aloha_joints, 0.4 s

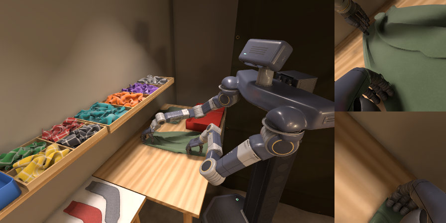R joints 55 52 -74 70 27 -59 39, 605 -376 19, 0 0 -100, 92 -38 0, 46, tips 15 16 124, 21 77 125, 4 77 125, -12 78 122, -27 80 109. L joints -22 49 -86 88 12 -84 79, 284 -206 18, 0 0 -100, -87 49 0, 46, tips 15 -16 125, 21 -77 126, 4 -78 125, -13 -78 122, -28 -80 109. Torso joints 561. Base. Camera 525 676 801, -7 -89 -46, -99 11 -6
[-0.382, 0.850, -1.496, 1.537, 0.212, -1.473, 1.380, 0.48, 0.015, -0.016, 0.125, 0.021, -0.077, 0.126, 0.004, -0.078, 0.125, -0.013, -0.078, 0.122, -0.028, -0.080, 0.109, 0.952, 0.910, -1.283, 1.224, 0.472, -1.037, 0.672, 0.48, 0.015, 0.016, 0.124, 0.021, 0.077, 0.125, 0.004, 0.077, 0.125, -0.012, 0.078, 0.122, -0.027, 0.080, 0.109, 0.561, 0.000, 0.000, 0.000]

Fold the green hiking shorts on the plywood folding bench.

[-0.385, 0.854, -1.488, 1.516, 0.220, -1.458, 1.369, 0.31, 0.015, -0.023, 0.125, 0.021, -0.067, 0.126, 0.004, -0.069, 0.126, -0.013, -0.069, 0.122, -0.028, -0.071, 0.109, 0.966, 0.899, -1.288, 1.246, 0.465, -1.048, 0.674, 0.34, 0.015, 0.021, 0.124, 0.021, 0.069, 0.125, 0.004, 0.071, 0.125, -0.012, 0.068, 0.122, -0.027, 0.072, 0.109, 0.561, 0.000, 0.000, 0.000]
